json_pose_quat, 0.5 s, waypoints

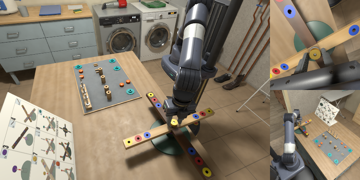R 401 470 113, 0 0 -100, -98 18 0, 39. Base. Camera 696 766 636, -27 -69 -67, -94 34 2
{"arm": {"position": [0.401, 0.470, 0.113], "rotation": [0.002, 0.642, -0.767, 0.000], "gripper": 0.039}, "base": [0.000, 0.000, 0.000]}

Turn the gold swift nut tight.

{"arm": {"position": [0.400, 0.470, 0.113], "rotation": [0.003, 0.940, -0.342, 0.002]}}
